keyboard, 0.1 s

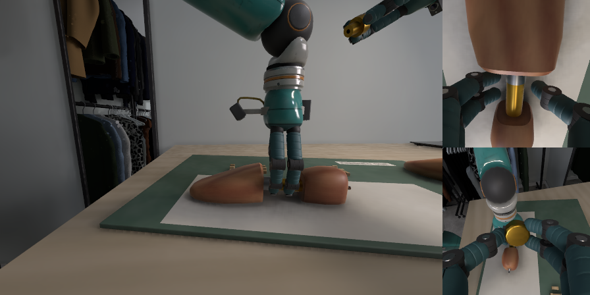R 233 -152 304, -87 50 2, 5 5 100, 19, tips 0 -19 145, 12 17 146, -12 17 147. L 98 105 274, 1 100 -1, 14 1 99, 35, tips 0 26 146, 12 -26 146, -12 -26 146. Base. Head 0 10. Camera 144, 0 18 98, 100 0 0

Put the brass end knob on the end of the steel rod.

R> x15 L> x8 thumb 0 -1 0 index 0 1 0 middle 0 1 0
